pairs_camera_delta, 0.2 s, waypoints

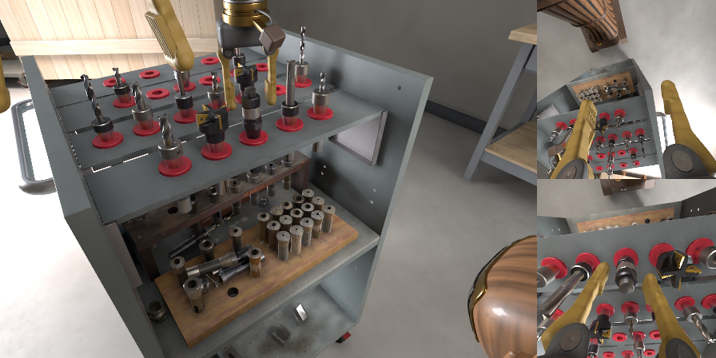R -30 -140 551, 2 79 62, -98 15 -16, 52. L -114 -73 212, 3 80 60, -82 36 -44, 100. Camera 654, -2 -79 -62

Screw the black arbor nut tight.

R: position x=+0 y=-3 z=-2 rotation rx=+0.1 ry=+0.1 rz=+0.0 | L: position x=+0 y=-1 z=+0
